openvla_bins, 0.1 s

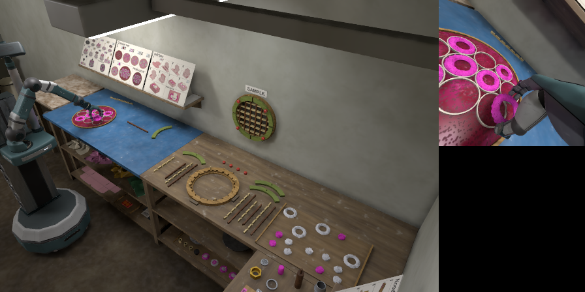R -1001 -233 2590, 1 81 58, 58 -48 66, 66, tips 15 7 125, 24 87 125, 6 88 125. Base. Camera 1393, -1 -81 -59

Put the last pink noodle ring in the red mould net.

128 129 129 129 128 128 137 128 128 128 128 128 128 128 128 128 128 128 128
